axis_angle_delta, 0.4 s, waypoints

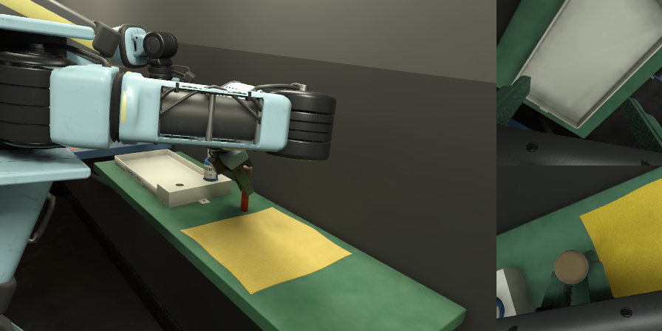R 512 -94 59, 50 -9 -86, -17 -98 0, 17. L 461 242 149, 0 0 -100, -91 -42 0, 110. Base. Camera -34 -761 401, 60 73 -32, 78 -62 7

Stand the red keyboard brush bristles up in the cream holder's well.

right position: -0.4 0.3 3.3; rotation: 0.32 0.62 -0.72 0.6; gripper: 1.0
left position: 0.0 0.0 0.1; rotation: 0.13 0.56 0.82 0.6
base: -0.1 0.0 0.0
